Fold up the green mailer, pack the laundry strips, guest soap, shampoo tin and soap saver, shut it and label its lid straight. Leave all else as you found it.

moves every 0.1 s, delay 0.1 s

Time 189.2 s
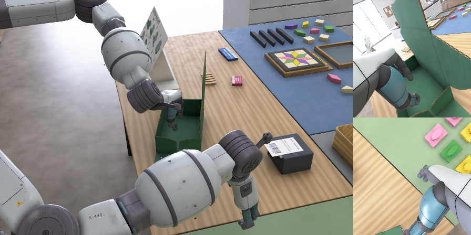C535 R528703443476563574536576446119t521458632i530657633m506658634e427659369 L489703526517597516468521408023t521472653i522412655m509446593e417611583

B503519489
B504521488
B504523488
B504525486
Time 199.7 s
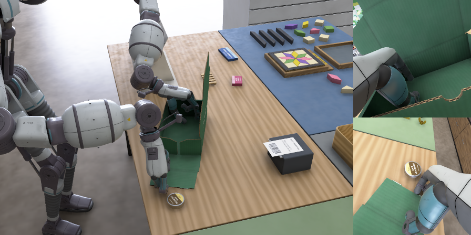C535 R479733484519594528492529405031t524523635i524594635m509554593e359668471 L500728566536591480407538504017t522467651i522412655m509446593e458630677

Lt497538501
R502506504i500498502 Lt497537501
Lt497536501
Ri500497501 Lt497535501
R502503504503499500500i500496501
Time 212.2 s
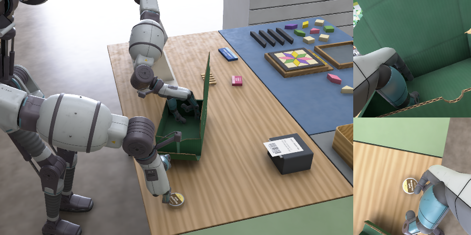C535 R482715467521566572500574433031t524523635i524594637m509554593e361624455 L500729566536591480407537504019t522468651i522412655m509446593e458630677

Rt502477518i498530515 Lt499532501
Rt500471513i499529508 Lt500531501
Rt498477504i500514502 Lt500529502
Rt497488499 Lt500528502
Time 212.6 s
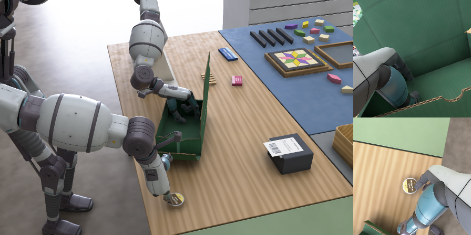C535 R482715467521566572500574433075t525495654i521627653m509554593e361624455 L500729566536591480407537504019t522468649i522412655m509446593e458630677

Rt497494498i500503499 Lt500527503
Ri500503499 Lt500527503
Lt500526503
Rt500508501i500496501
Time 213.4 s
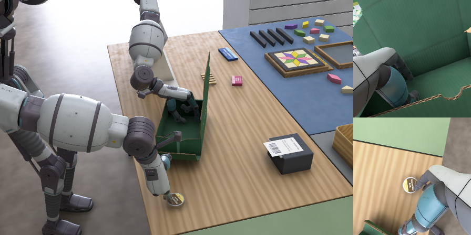C535 R482715468521566572500574432066t522500653i522618655m509554593e361624455 L500729566536591480407537504017t523466648i522412655m509446593e458631677

R501504504t500511500i500490500 Lt500525504
R501505504501501500500t500511500i500489500
R502505503t500511500i500489500 Lt500525504
R502504503t500511500i500489500
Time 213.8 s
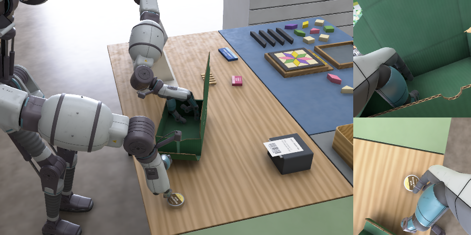C535 R482716470522565572500574433046t522513653i522605655m509554593e361625456 L500729566536591480407537504016t523465649i522412655m509446593e458631677

R502504504t500510500i500489500
R502505504t499509500i500489500 Lt499527504
R502505503501500500500t500508500i501490500
R502504503t500500499i500497500m500500499 Lt499528504
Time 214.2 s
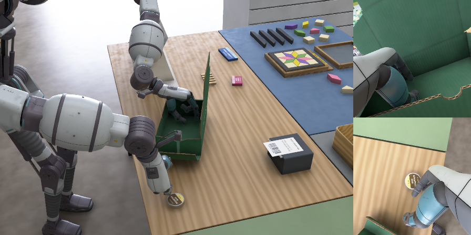C535 R482717472522565573500574433027t521525653i522592655m509554593e361625456 L500729566536591480407537504016t523465649i522412655m509446593e458631677

R501504503t500497500 Lt499530504
R502504504t500500501i500498500 Lt499531504
R502504503t500503501 Lt499532504
R502504504501500500500t500505500 Lt499533504
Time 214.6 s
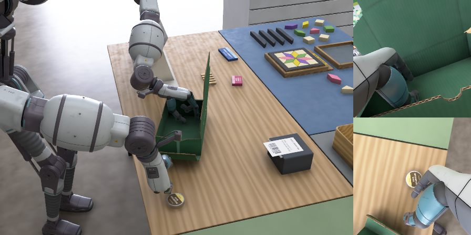C535 R482718473522565573500575434026t521525653i522589655m509554593e361626456 L500729566536591480407537504016t522465650i522412655m509446593e458631677

R501504504i500497499
R501505503t500506499i501493499m500500498 Lt499534503
R502505503t500501500i500500501m500501500 Lt499535503
R502504503t500503499i500498500m500501500 Lt498536503
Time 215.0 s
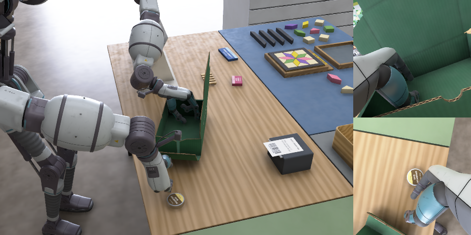C535 R482719475522564573500575434017t522531653i523583654m509554591e361626456 L500729566536591480407537504016t522466651i522412655m509446593e458630677

R502504504t500498500i500503500m500500502 Lt499537503
R502504503501500501500 Lt499537502
R502504503 Lt499538501
R503504503 Lt499539501
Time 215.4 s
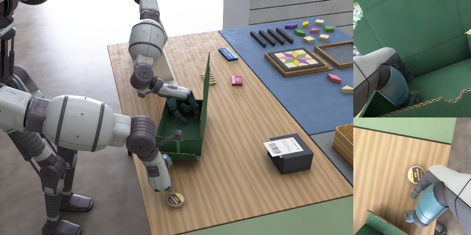C535 R482720477522564574500576435019t521530653i523586654m509554593e362627456 L500728566536591480407537504016t522466652i522412655m509446593e458630677

R502504504 Lt499540500
R502504504501501500500 Lt499541500
R502504503
R504501510501500499500 Lt499542500
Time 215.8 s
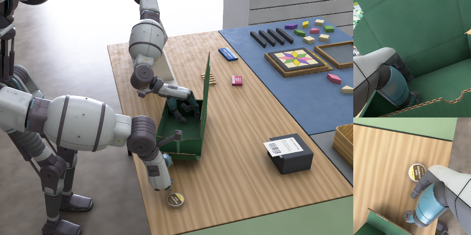C535 R482721479522563574499576435020t521530653i523586654m509554593e362627456 L500728566536591480407537504017t522466652i522412655m509446593e458630677

R506496522503499499500e503497501
R508493530504499500500e505496501 Lt499543499
R508491532504499500500e505498501 Lt499544499
R507493533503499500500e504500501
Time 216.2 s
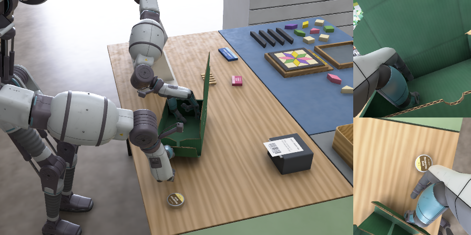C535 R484718489522560577501579438020t521530653i523586654m509554593e363626457 L500728566536591480407537504018t522468652i522412655m509446593e458630677

R509489532e506497502 Lt499541500
R508491533t500500501 Lt499539500
R508493534499500501500 Lt499538500
R507496533497501501500 Lt500536500
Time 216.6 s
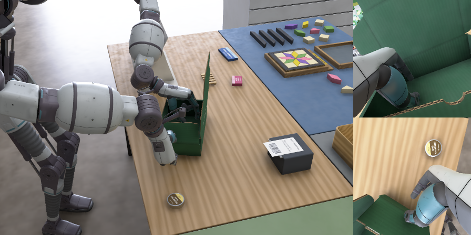C535 R486713504522559578501580440020t522530653i523586654m509554593e366626458 L500728566536591480407537504019t522468652i522412655m509446593e458630677

R508497531495501501500 Lt500535500
R507499525492501502500 Lt499534500
R505500518487501503500t500498500e521491507 Lt499533501
R504503513483502504500t500497500 Lt499532501
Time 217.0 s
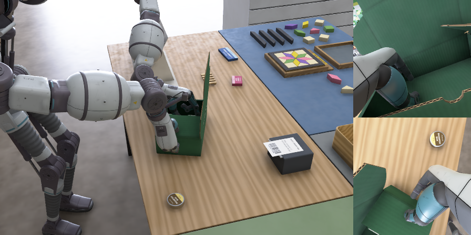C535 R488712516522569569498571430019t521531653i523586654m509554593e373624460 L500729566536591480407537504018t522468650i522412655m509446593e458630677

R504505509481502504500 Lt500531502
R504507507481502504500 Lt500531502
R503508506481503504500 Lt500530502
R503508505481503505500 Lt500529502
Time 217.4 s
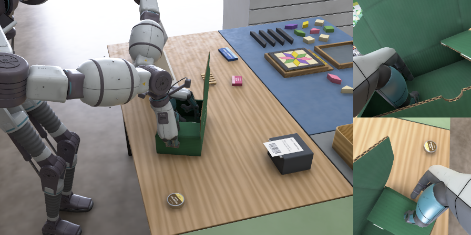C535 R489713519521583551493553416021t521528653i523586654m509554593e381622464 L500729566536591480407537504018t523467650i522412655m509446593e458631677

R503509506481503505500
R504509506480502504500t500501500e533497521
R503510505480502504500e535497524 Lt500528503
R503511504481503505500
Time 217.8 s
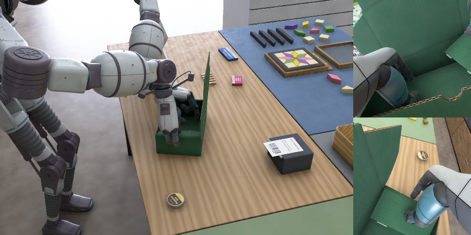C535 R490715520519595525488528405021t521528653i523586654m509554593e393621471 L500729566536591480407537504018t523467649i522412655m509446593e458631677

R503512504481503505500 Lt500526503
R503509503484502504500t500502500
Ri499501500
Rt501505499i500497500m500500498 Lt500526503
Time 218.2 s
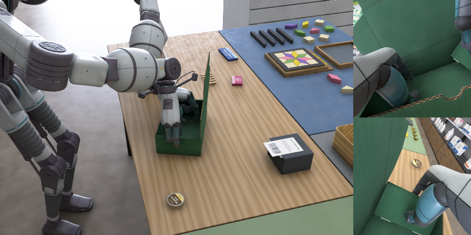C535 R490718522515599502484504401021t521529653i523587654m509554593e405621481 L500729566536591480407537504017t523467648i522412655m509446593e458631677

Rt501506499i500495500m500500496
hold
R501504498t501507499i501496499m500500496
Rt501507499m500500496 Lt500525504
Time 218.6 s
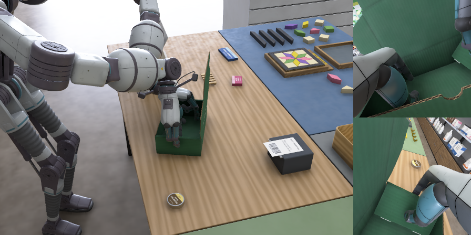C535 R490718521515599501483504401018t521530653i523584654m509554589e406622482 L500729566536591480407537504017t523467648i522412655m509446593e458631677

Ri500497499m500500496
Rt500505499i500498500m500500496 Lt500524504
Ri500499500m500501497
Rt500503499m500501499 Lt499525504
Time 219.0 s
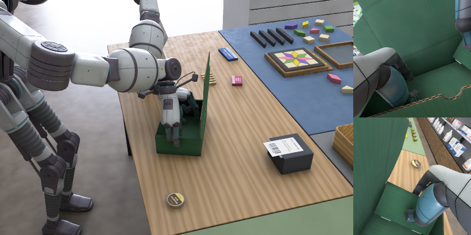C535 R490719521515599501483504401017t521532653i523584654m509555584e406622482 L499729566536591480407537504016t523465649i522412655m509446593e458631677

Rt500502500i499500500m500500501 Lt499526504
Rm500499503
R502504499495501501500t500506499i500496499m500499503 Lt499528505
R503506500489502502500m500500503 Lt499529505
R504507500486503503500 Lt499530505
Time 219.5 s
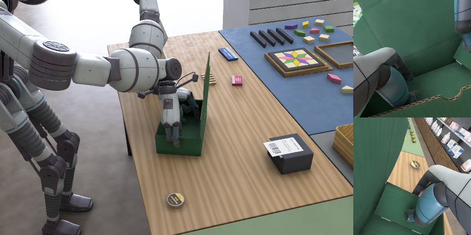C535 R490719521514599496482499402016t521532653i523583654m509554586e407622483 L499729566536591480407537504016t522465650i522412655m509446593e458631677

R505508500486504504500t501506499i500498500e524504526 Lt499532504
R504507500489503503500 Lt499533503
R503504499m500500501 Lt498534503
Ri500498500 Lt498535502
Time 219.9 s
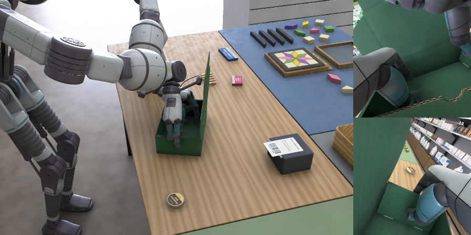C535 R491721521510597479478482404012t521536652i523581654m509554588e415624493 L500729566536591480407537504016t523465651i522412655m509446593e458630677

Rt501503500 Lt498536502
Rt501504500i500498500 Lt498537502
R502502498499500500500i500498500 Lt498538501
R502503497495500501500t501505499 Lt498539501
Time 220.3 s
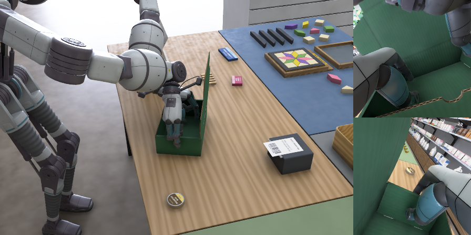C535 R490721521510597479478481404011t521536653i523580654m509554588e416624493 L500728566536591480407537504017t522466652i522412655m509446593e458630677

R502503496492501502500t501506499i500497499
R502503496494501502500 Lt498540501
Ri500498500 Lt498541500
Lt498542500
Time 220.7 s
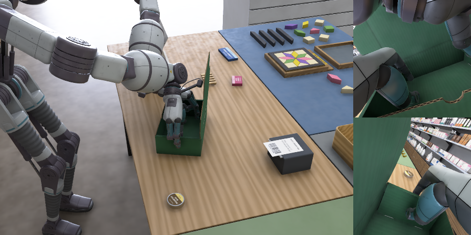C535 R491721520508595471478473406009t520536653i524577653m509554588e418625496 L500728566536591480407537504017t523467652i522412655m509446593e458630677

hold
R501502498 Lt497540500
hold
R501502496
Lt498541499
hold
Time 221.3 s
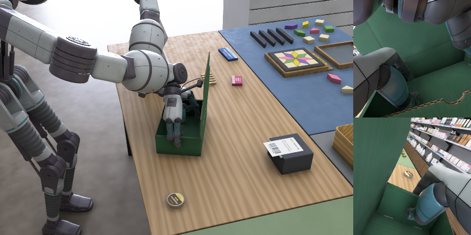C535 R490721520508595471478473406009t520535653i524576654m509554588e418625496 L500728566536591480407537504018t522468652i522412655m509446593e458630677

R502502499 L502502499t497541499
Lt498539500
Rt502506499i500499500 Lt499529499
hold
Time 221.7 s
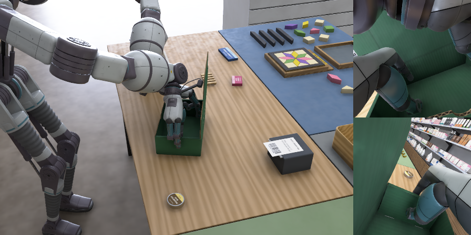C535 R491721519508595471478473406008t520537653i524576654m509554588e418625496 L501726565535591480407537504036t522486653i522412655m509446593e458629678

Lt500515499
Rt502506499i501498499 L497510500t500510499
Ri501496499 L497512500t500504500
R500503498t502507499m500500499 L494522500t500501500e497513494
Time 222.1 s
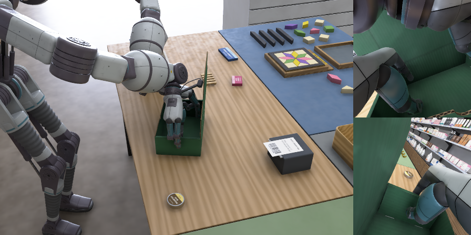C535 R491721519508595471478473406007t520538653i524576654m509554588e418625496 L501726566535591480407536504036t523486652i522412655m509446593e458629678

R500504497t501508498i500495499 L492533500t500499500e496520492
Rt501510498i500494499 L495533501t501500500e496521492
Rt501511497i501494498m500500499 Lt501503502
Rt499512497i501493498 Lt499508504
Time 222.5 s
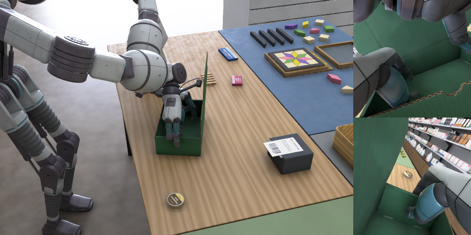C535 R490720519509595471478473406006t522538653i524575654m509554588e418625496 L496729566534592479407535505018t524468648i522412655m509446593e458631677

Rt499513497i501492498m500500498 Lt499510505
Ri501491497 L509523500500499497500t499512505
R503504496t499514496i501490497 L509523500t498514506
R502504496t499514496i502489497m500500499 Lt497518506
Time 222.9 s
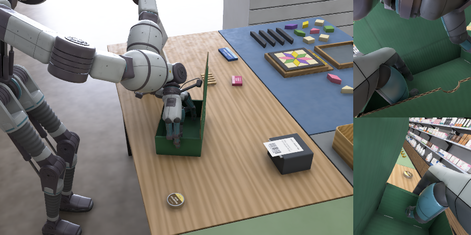C535 R490720519508595471478473406005t522539653i524575654m509554586e418625496 L496730565534592479407536504012t524462648i522412655m509446593e458631677

Rt499516495i502488496 Lt496521506
Lt496523506
Rt499518494i502487495m500500499 Lt495525506
Lt495527506
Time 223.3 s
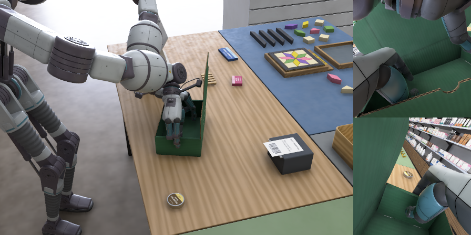C535 R490720519509595471478473406005t522539653i524574654m509554585e417625496 L496729565535591479407536504012t524461650i522412655m509446593e458631677

Rt499519494i502485495m500500498 Lt495528505
Rt499520494 Lt495530504
Rt499521493i503484494 Lt495531503
Lt495533503
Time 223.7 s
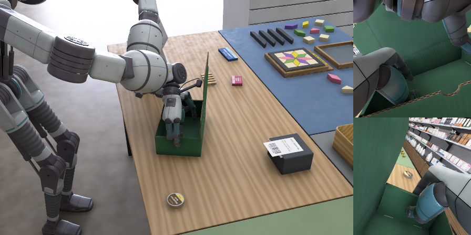C535 R490720519509595471478473406004t522540653i524574654m509554583e417625496 L497729565535591479407536504013t523463652i522412655m509446593e458631677

Rt499523492i503482493m500501499 Lt495534502
R503504497 Lt495536502
Rt499524492i503481493m500501498 Lt494537502
Rt500524491i504480492 Lt494537502
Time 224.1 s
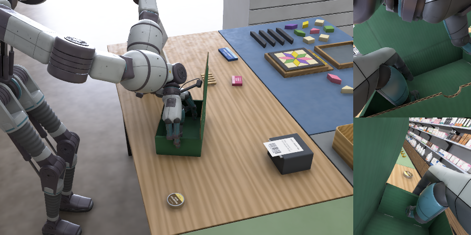C535 R490720519508595471478473406003t522541653i524573653m509555582e417625496 L497729565535591479407536504015t523465652i522412655m509446593e458631677

Lt494538501
Rt499525491i504478491m500500499 Lt494539501
Lt494539500
Rt500522492i503479491m500500499 Lt494540500
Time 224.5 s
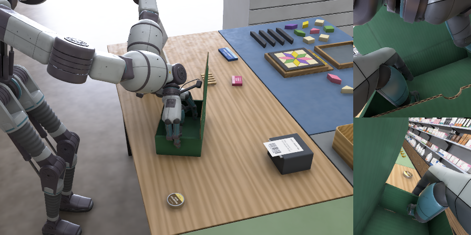C535 R490721518508595471478473406000t522547651i526570653m509556581e417625495 L497728565535591479407536504016t522466652i522412655m509446593e458631677

R504505499499500501500t500523491i503477490m500500499 Lt494541500
R503507499498499501500
R503509500497499501500t501523491i505475490m500500499
R502511500496499502500
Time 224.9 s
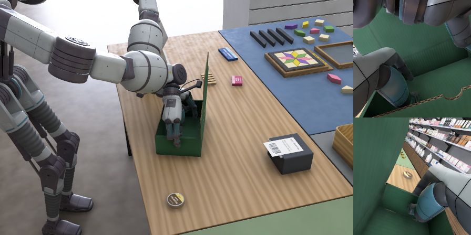C535 R490721519508595469478471407000t521547651i524571653m509556580e418625496 L498728565535591479407536504018t523467651i522412655m509446593e458631677

R502512500497499502500 Lt494540500
Lt493541500
R502511498t500520492i505473488 Lt493540500
hold
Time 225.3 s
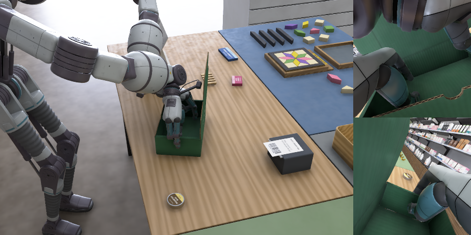C535 R490721519508594466479468408000t521549651i524573654m509556579e419626498 L498729565535591479407536504019t523468651i522412655m509446593e458631677

hold
Lt493538501
hold
L502527502
Lt493537501
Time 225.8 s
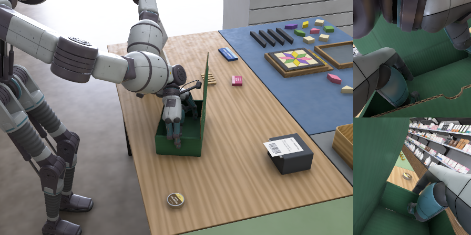C535 R490721519508594466479468408000t522549651i527573654m509556579e419626498 L498729565535591479407537504018t523468650i522412655m509446593e458631677

hold
Lt493536501
hold
Lt493535501
Lt493534501
hold
Lt494533502
Rt500519493i503472487 Lt494532503
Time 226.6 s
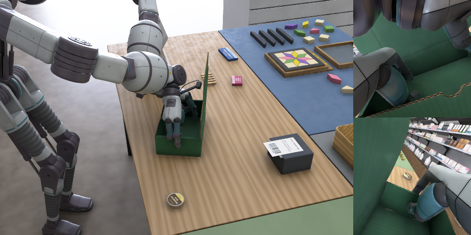C535 R490721519508594466479468408000t522549651i527573654m509556579e419626498 L498729565535591479407537504018t523468649i522412655m509446593e458631677

Lt495531503
Lt495530503
Lt495529503
Lt495528503
hold
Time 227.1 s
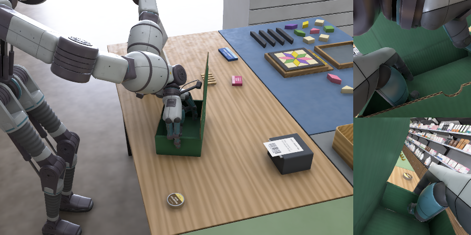C535 R490721519508594466479468408000t521549651i524572654m509556579e419626498 L497729565535591479407537504018t524467648i522412655m509446593e458631677

Lt495528503
Lt495527504
hold
Lt495526504
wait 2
R502512498t501516494i505475489
R502514498499500501500t500510496i504480492m500500499
R502515498498500501500t499506498i502484494 Lt495526505
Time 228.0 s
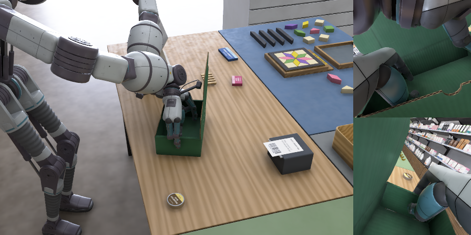C535 R490721519508594466479468408000t521549651i526573654m509556579e419626498 L497730565535591479407537504017t524466648i522412655m509446593e458631677

R503516497t501508498i497488496 Lt494526505
R502518498499500502500t501506498i499490496
R502519498499500502500t501505499i499491497
Ri500492497 Lt494528505
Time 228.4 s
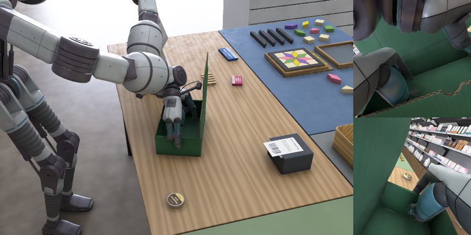C535 R490722519508593463479466409000t521548651i526573654m509556578e420627499 L497729565535591479407537504016t524465649i522412655m509446593e458631677

Rt501504499i500493497 Lt493530505
Rt501503499i501493498 Lt493532505
Lt493534504
R502518497500500500500t501502500i501495499 Lt492535503
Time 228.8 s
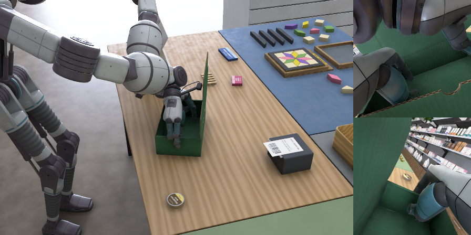C535 R490722519507593463479465409000t522548651i524573654m509557578e420627500 L497729565535591479407537504014t524463650i522412655m509446593e458631677

R502517497t500501500i500498499m500500501 Lt492536503
R502516497t500501500i500500499 Lt492538502
R502515498t500501500
R502513497i500499500 Lt492538502
R502508497m500499500 Lt492539501
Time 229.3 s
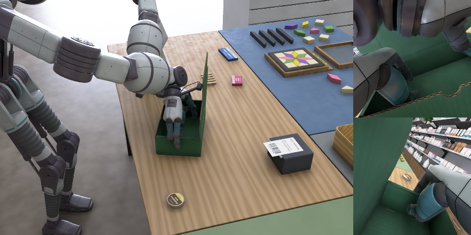C535 R490722519506592462479464409000t522547652i524575654m509558578e420627500 L497729565535591479407537504015t523465651i522412655m509446593e458631677

R502503497t500500499m500499501e499496497
R503497497m500499501 Lt492539501
R503493498 Lt492539501
R503495499t500503500
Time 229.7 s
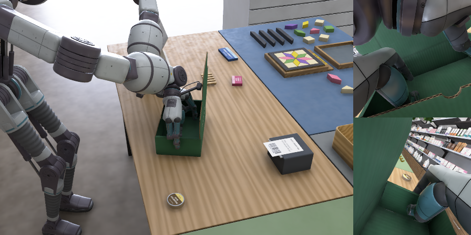C535 R490721519506593463479465409000t522545652i524574654m509557579e420626499 L498729565535591479407536504017t522466651i522412655m509446593e458631677

Rt500503500
Rt500504500 Lt492538500
Rt500504499 Lt492539500
R503504499t500503499i500501500
R503501499t500499499i499505500
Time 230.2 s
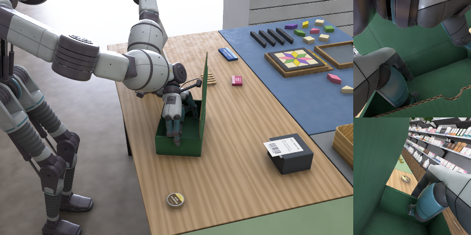C535 R490718519507593463479465409000t521545652i524574654m509557579e420625499 L498728565535591479407536504019t522469651i522412655m509446593e458631677

R503496498501500500500t500490500i498511500m500498504
R503490496507499499500t500483500i498514500m500499505 Lt493537501
R502485494514498498500t500480501i498514500m500499509 L501525503501501499500
R502482493518498498500t500486501i499510500m500500508e474481468 L501508504501506503500t493536501e501495510
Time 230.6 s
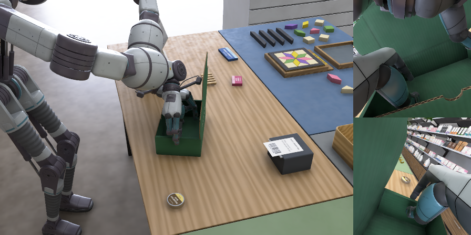C535 R490715519508594466479469407012t521537652i523584654m509555582e418622496 L498728565535591479407536504019t522469651i522412655m509446593e458631677

R501482492518498497500i499504500m500500507e472482468 L500489505500511508500t492535500e503475522
R500480487518497497500m500500505e466484466 L494471510500512509500e503461530
R496480479518497497500e459487464 L488456516500510508500t498504499e500455533
R492483465519498497500e451489463 L484450518501509507500t504478501e497452534
